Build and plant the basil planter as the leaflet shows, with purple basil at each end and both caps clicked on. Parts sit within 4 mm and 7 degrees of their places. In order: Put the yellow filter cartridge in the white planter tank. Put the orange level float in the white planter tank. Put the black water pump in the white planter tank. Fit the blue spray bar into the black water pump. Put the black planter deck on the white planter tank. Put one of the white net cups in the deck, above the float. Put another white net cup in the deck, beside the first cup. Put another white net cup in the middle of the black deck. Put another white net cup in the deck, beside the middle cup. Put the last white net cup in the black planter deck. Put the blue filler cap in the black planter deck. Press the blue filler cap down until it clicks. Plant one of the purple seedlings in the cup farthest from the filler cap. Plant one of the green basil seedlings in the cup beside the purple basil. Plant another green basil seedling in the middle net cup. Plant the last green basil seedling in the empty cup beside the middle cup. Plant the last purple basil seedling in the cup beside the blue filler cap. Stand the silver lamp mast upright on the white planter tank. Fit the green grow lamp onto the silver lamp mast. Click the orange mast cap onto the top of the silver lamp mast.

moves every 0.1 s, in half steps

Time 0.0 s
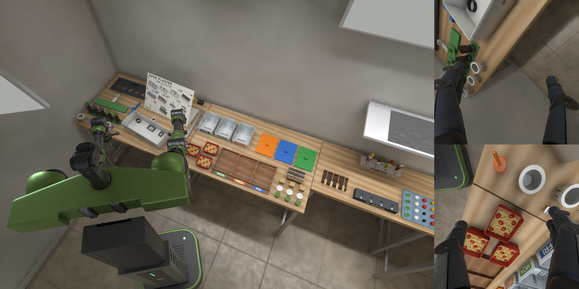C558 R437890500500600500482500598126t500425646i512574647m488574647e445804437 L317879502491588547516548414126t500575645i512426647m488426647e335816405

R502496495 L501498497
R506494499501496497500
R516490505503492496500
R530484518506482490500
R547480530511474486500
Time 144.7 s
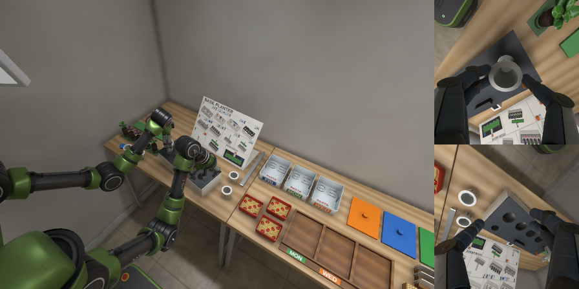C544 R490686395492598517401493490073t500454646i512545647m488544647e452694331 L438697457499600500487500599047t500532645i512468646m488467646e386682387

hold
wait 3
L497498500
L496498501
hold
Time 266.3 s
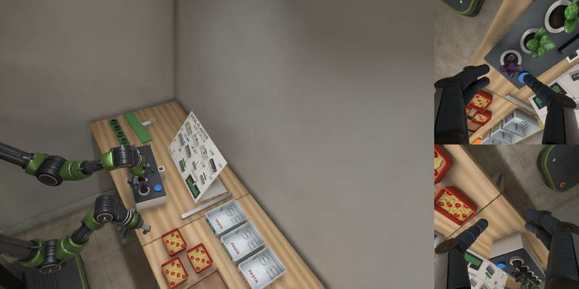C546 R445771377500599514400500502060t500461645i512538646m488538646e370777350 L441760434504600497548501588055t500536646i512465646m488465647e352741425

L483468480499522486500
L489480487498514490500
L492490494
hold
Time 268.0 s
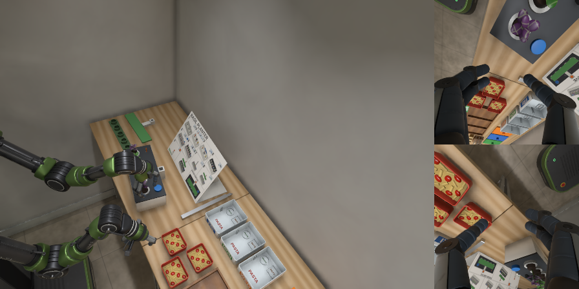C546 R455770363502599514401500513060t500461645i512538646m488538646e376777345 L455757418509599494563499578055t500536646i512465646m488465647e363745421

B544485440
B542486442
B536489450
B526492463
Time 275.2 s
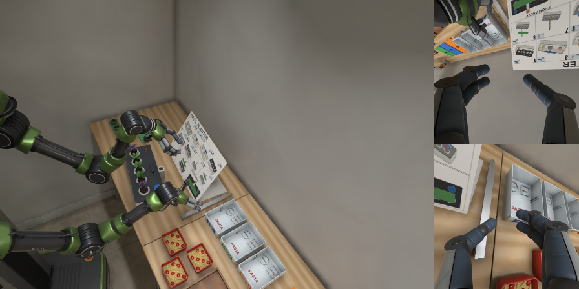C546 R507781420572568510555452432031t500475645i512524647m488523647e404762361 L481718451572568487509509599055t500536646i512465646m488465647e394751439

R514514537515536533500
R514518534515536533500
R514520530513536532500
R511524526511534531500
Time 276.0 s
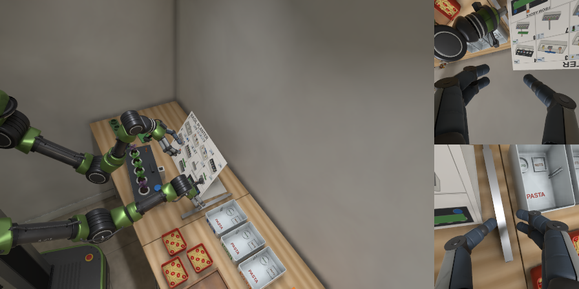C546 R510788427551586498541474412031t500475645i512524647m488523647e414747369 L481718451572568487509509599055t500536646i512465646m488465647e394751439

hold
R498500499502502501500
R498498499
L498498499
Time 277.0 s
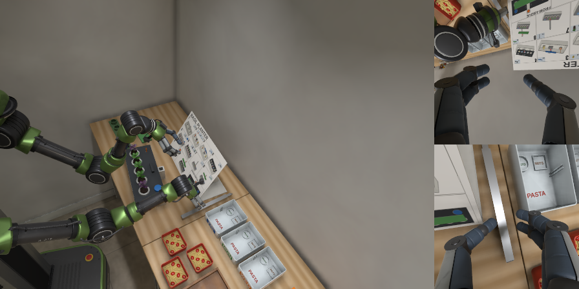C546 R510788427550587498540475412031t500475645i512524647m488523647e415746369 L481717451572568487509509599055t500536646i512465646m488465647e394751438

L498498499
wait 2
R494518494500498500500t500497501i500503500m500503500
R490540493
R489560492t500498500
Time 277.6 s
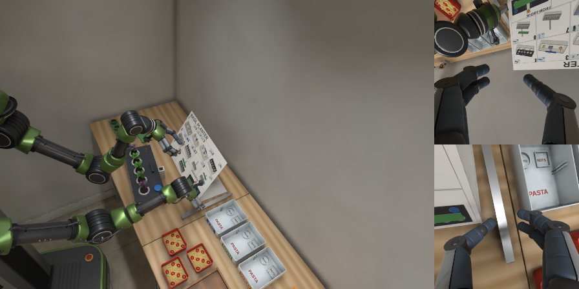C546 R509792427550587499541475412035t500473646i512526647m488526647e414747368 L481717451572568487509509599055t500536646i512465646m488465647e394751438

R490568493500498500500
R494564494
R496554495
R496534498
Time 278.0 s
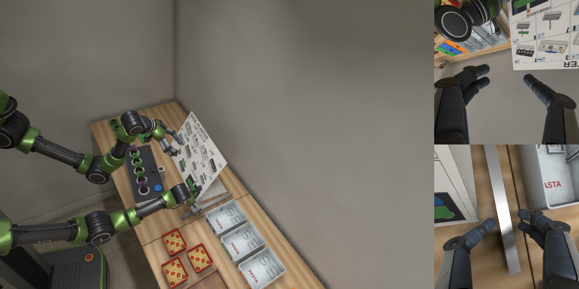C546 R509802426550587499541475412036t500473645i512526647m488526647e413749367 L481717451572568487509509599055t500536646i512465646m488465647e394751438

hold
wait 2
Rt500499501 L498498499
Rt500498501
Rt500502501i500495500m500496500
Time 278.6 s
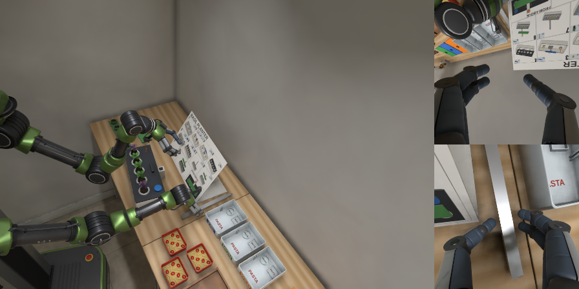C546 R509803426550587499541475412035t500474645i512526647m488526647e413749367 L481717451572568487509509599055t500536646i512465646m488465647e394751439

Rt500511501i500487500m500488500
Rt500512500m500488500
Rt500506500i500495500m500495500
Rt500507497i500494498m500494498
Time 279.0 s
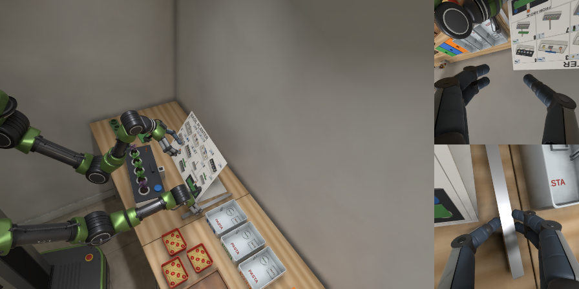C546 R509803426550587499541475412018t500482646i512517647m488518647e413749367 L481717451572568487509509599055t500536646i512465646m488465647e394751439

Rt500517492i500487494m500486494
Rt500526486i500479490m500478490
Rt500524487m500480491
Rt500517492i500486494m500485494
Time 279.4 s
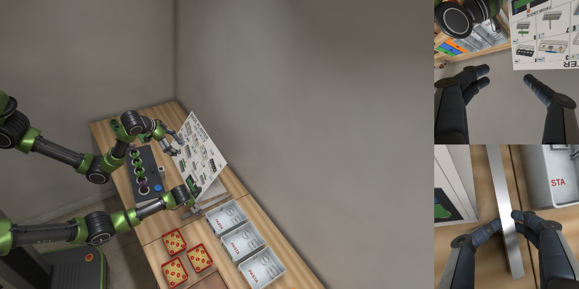C546 R509803426550587499541475412014t500485644i512515646m488517646e413749367 L481717451572568487509509599055t500536646i512465646m488465647e394751438

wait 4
R499496497
hold
hold
R496480498
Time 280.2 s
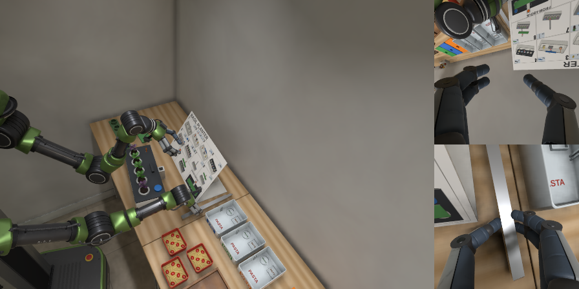C546 R509803426550587499541475412014t500485644i512515646m488517646e413749367 L481717451572568487509509599055t500536646i512465646m488465647e394751438

R488464496
R462456487500504500500
R427460475500508500500i500489497m500482493
R393470462500512500500
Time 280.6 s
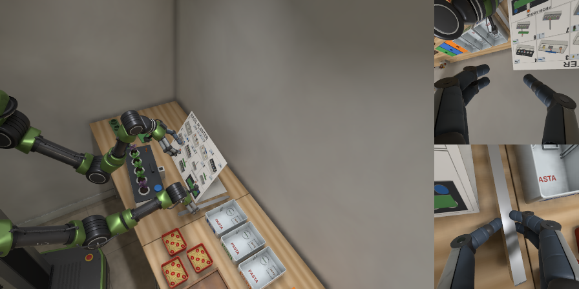C546 R503797424550587498539475411012t500485644i512513645m488517646e409754366 L481717451572568487509509599055t500536646i512465646m488465647e394751438

R371480452500516500500t500519491i500487495m500480491
R358490448500516500500t500522489i500485493m500478490
R354498446500516500500t500524488i500483492m500476489
R358508448500516500500
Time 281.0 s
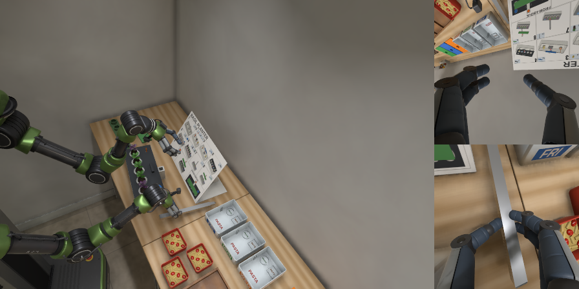C546 R481796416550586494532476408012t500486644i512512646m488517646e393770359 L481717451572568487509509599055t500536646i512465646m488465647e394751439

R368518451500516500500
R400534463m500475488
R437544478497508501500
R470536489
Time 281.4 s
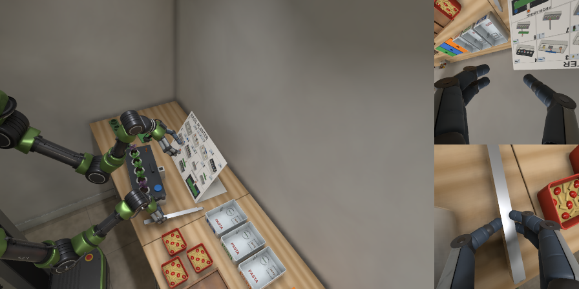C546 R466801411550586491526475407012t500486644i512512645m488517646e379779352 L480717451572568487509509599055t500536646i512465646m488465647e394751439

R487524495
R495510497499502502500
R496504498
hold
hold
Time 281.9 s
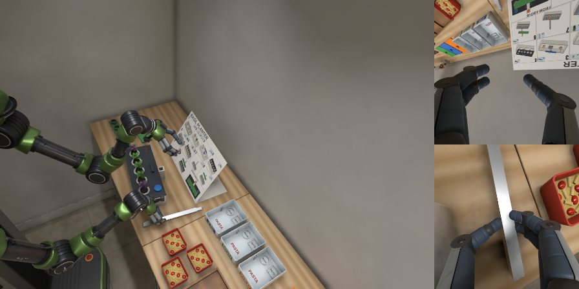C546 R466803411550586490525475407012t500486644i512512645m488517647e377780351 L481717451572568487509509599055t500536646i512465646m488465647e394751439

hold
hold
R498502499
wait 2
Rt500518492i500487495m500480491
Rt500506498i500496499m500493498
Rt500499500i500501500m500501500
Rt500498500i500502500m500502500
Rt500497500i500504500m500503499
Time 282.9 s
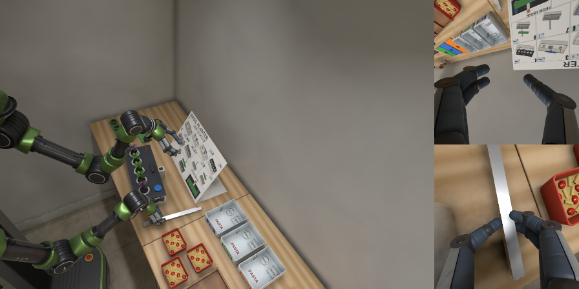C546 R466803411550586490525475407015t500484644i512513645m488519647e377780351 L481717451572568487509509599055t500536646i512465646m488465647e394751439

Rt500496500i500505501m500504500
Rt500490501i500512502m500508500
Rt500492501i500514502m500506500
Rt500494501i500514502m500503500
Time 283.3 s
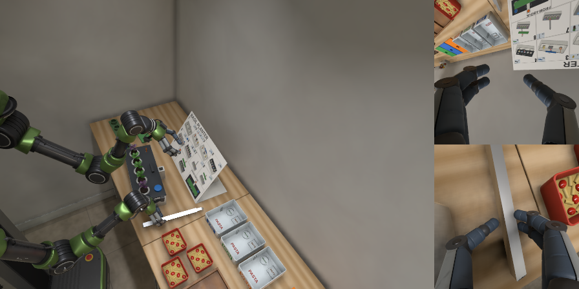C546 R466803410549587490525475407029t500478644i512522646m488525647e377780351 L481717451572568487509509599055t500536646i512465646m488465647e394751439

R500500500t500494501i500506501
Rt500494501i500500501
Rt500493502i500497500
Rt500493502
Rt500493502
Rt500493502
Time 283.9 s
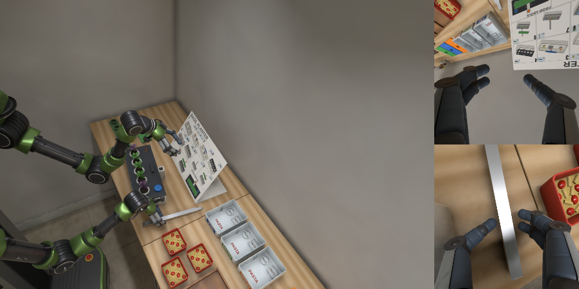C546 R466803410549587490525475407034t500475645i512526647m488526647e378780351 L481717451572568487509509599055t500536646i512465646m488465647e394751439

Rt500493502
Rt500492502
R497500501 L498500499498498499500t500496500i500504500m500504500
R497488501 L499504497493496496500t500488500i500512500m500512500
R497472501501500498500 L498510495488494493500t500495500i500504501m500504500
R496452500506498497500t500494501 L499520493477492488500t500496499i500503500m500504499
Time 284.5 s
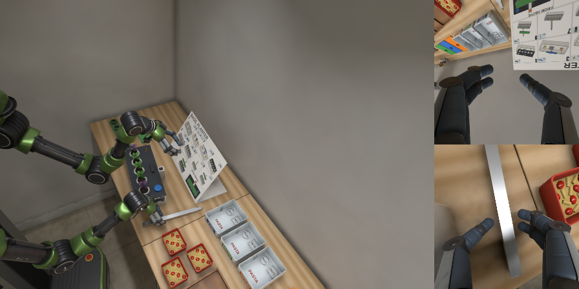C546 R466801410549587490525475407040t500469647i512526647m488526647e378780351 L481718451573567487507512599040t500529646i512472647m488472647e393752439

R489432494514496491500t500502500 L499528488470488484500t500497500i500503500m500504500
R474422482524494488500t500505499 L499534486462486482500t500497500i500502500m500503500
R457420470532494483500 L499536484459482483500t500494499i500504499m500504499
R438432458536494483500 L500538482457482482500t500497500i500503500m500503500
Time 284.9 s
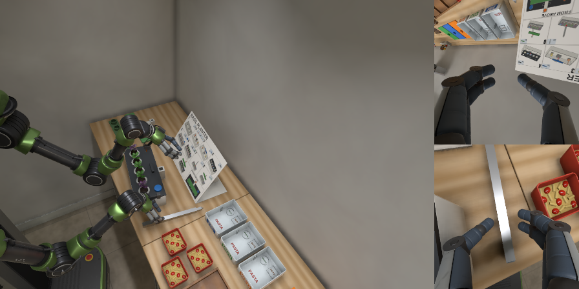C546 R463790409554584501527484405038t500471646i512526647m488526647e375781348 L481723449580557481502529596035t500526645i512473647m488474647e388757440

R429450454536494483500 L500538482457480484500i500502500m500502500
R432468457531494485500 L500536482457480484500t500496499i500504499m500504499
R444482464524496488500 L501536485456478486500t500499500i500501500m500501500
R464490479 L501538485456478488500t500501500
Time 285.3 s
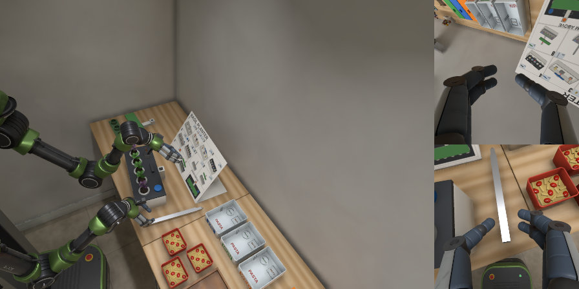C546 R453784403561578517529498404037t500472646i512526647m488526647e362786338 L482728446587545478495551586028t500522645i512477646m488478646e382763440

L501538485455478490500m500499501
R493498496 L502538483455478490500
L502538483455476490500
L502536483456476493500
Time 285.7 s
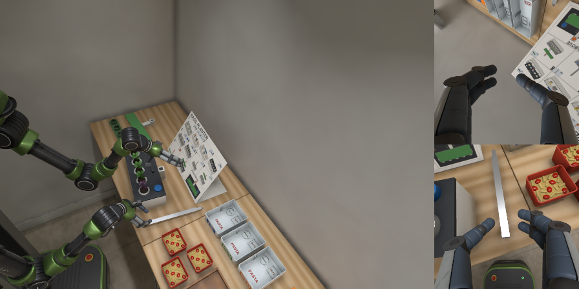C546 R451783401562576519529501404037t500472646i512526647m488526647e359787336 L483734443592534479489571570031t500524645i512476646m488477647e377768439

L500534482455476495500
L500534482457476495500
L500534482457474495500
L502534483456474497500
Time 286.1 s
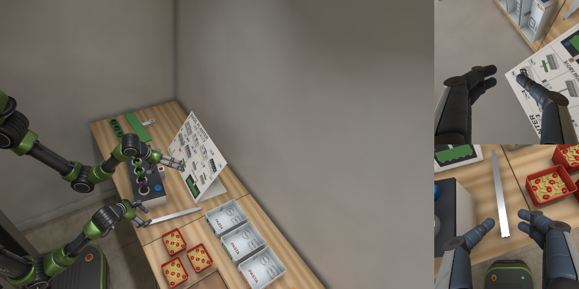C546 R451783401562576519529501404037t500472646i512526647m488526647e359787336 L483740441595527485483586549031t500524645i512476646m488477647e373771438

L503534481457472500500
L502532483457472500500
L502532483459472501500
L500532482458472503500
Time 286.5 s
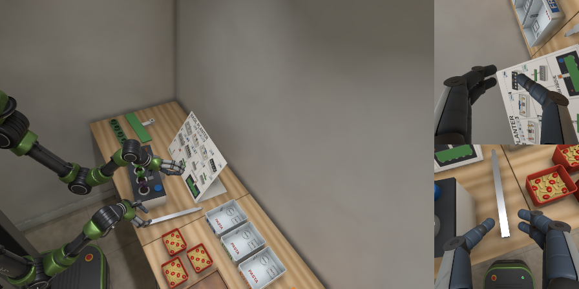C546 R451783401562576519529501404037t500472646i512526647m488526647e359787336 L484745438597525493478594525031t500524645i512476646m488477647e370773436

L500532482460472504500
L503532481459472505500
L502532483459470505500
L502530483460470506500
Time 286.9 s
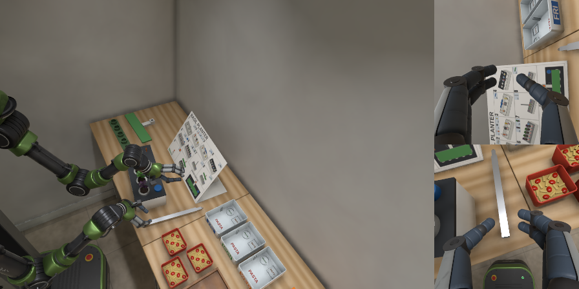C546 R451783401562576519529501404037t500472646i512526647m488526647e359787336 L485751436596527503473596499031t500524645i512476646m488477647e369773435

L502528483460470508500
L502528483461470509500
L502528483460470511500
L502528483462468512500
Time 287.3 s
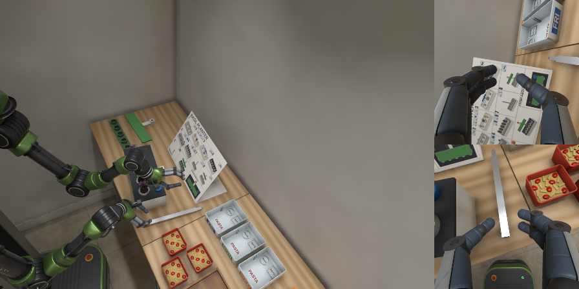C546 R451783401562576519529501404037t500472646i512526647m488526647e359787336 L485756433594533513471592474031t500524645i512476646m488477647e369773434

L504528484462468512500
L504528484462468512500
L504528484463468514500
L504528484463468514500
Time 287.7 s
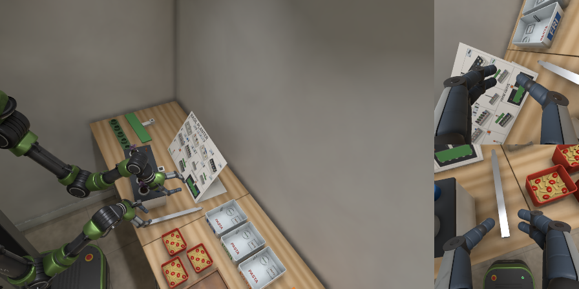C546 R451783401562576519529501404037t500472646i512526647m488526647e359787336 L486761431588543521472582450031t500524645i512476646m488477647e371772432

L504526484465468515500
L503526486465468515500
L501526485466468518500
L503526486466468518500
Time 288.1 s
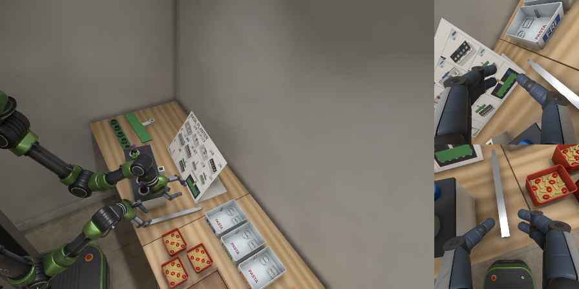C546 R451783401562576519529501404037t500472646i512526647m488526647e359787336 L487765429579555527476568431031t500524645i512476646m488477647e374770432

L503524486466468521500
L504526484466468521500
L503524486466468521500
L505526487468468522500
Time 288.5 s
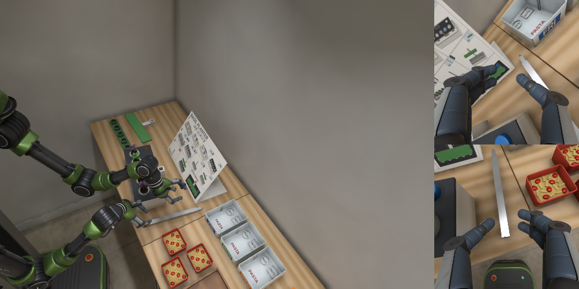C546 R451783401562576519529501404037t500472646i512526647m488526647e359787336 L488770427567568529483552416031t500524645i512476646m488477647e379766431

L505524487468468522500
L505524487469468524500
L505524487469468524500
L504524488469468524500
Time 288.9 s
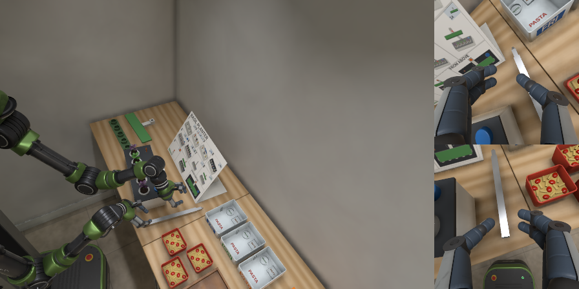C546 R451783401562576519529501404037t500472646i512526647m488526647e359787336 L488774424553581527493535407031t500524645i512476646m488477647e383762431

L504526488471468525500
L504526488471468525500
L504524488473468526500
L504524488472468528500
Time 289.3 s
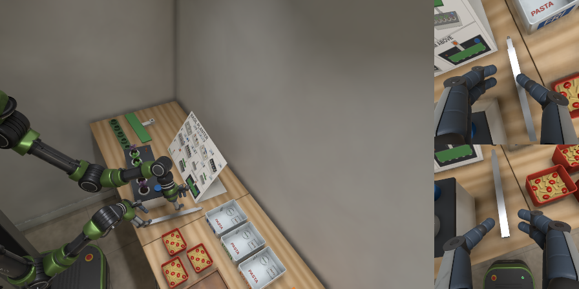C546 R451783401562576519529501404037t500472646i512526647m488526647e359787336 L489779422536591521507520402031t500524645i512476646m488477647e388758432

L506524489473468529500
L506526489473468529500
L506524489473468529500
L504524488473470529500
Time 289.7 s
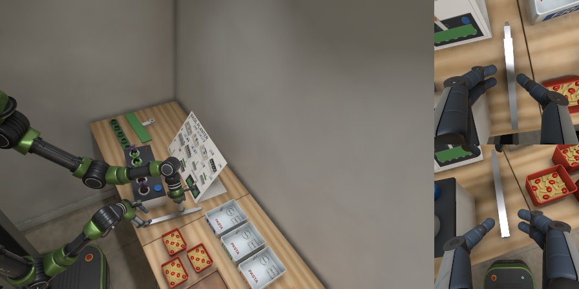C546 R451783401562576519529501404037t500472646i512526647m488526647e359787336 L490784420518598512522508403031t500524645i512476646m488477647e393752433

L503522490476472528500
L502518492481476524500
L501514494485480519500
hold
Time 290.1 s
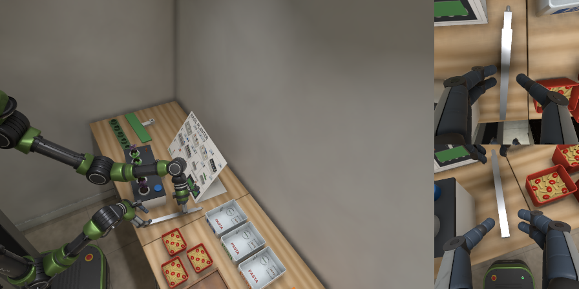C546 R451783401562576519529501404037t500472646i512526647m488526647e359787336 L490787419503600502535501406031t500524645i512476646m488477647e397746435

L499504497494494506500
hold
hold
L497498501
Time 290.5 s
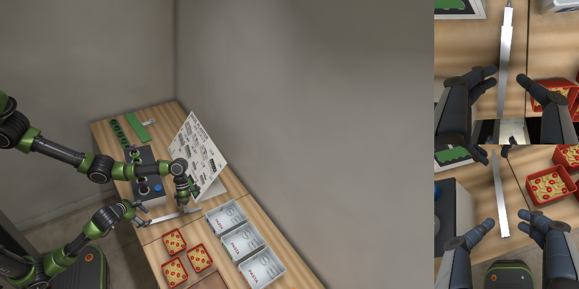C546 R451783401562576519529501404037t500472646i512526647m488526647e359787336 L490788418500600500537500407031t500524645i512476646m488477647e398745435

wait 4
L497500501
hold
hold
L498512504
L499526506
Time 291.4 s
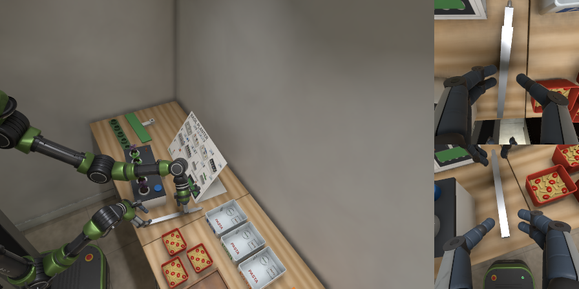C546 R451783401562576519529501404037t500472646i512526647m488526647e359787336 L490789419500600500537500407031t500524645i512476646m488477647e398745435

L502546510
L501560512
L500562509501500498500
L499558506
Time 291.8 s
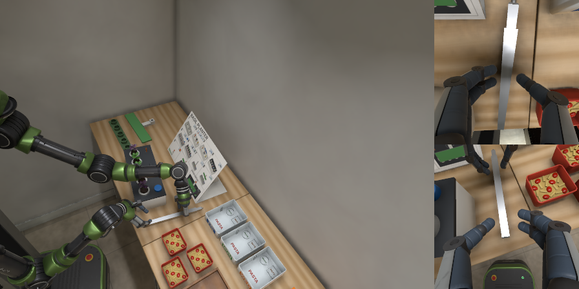C546 R451783401562576519529501404037t500472646i512526647m488526647e359787336 L491798420500600500537500407031t500524645i512476646m488477647e398746436

L498546504
L497536501
L497522501
hold
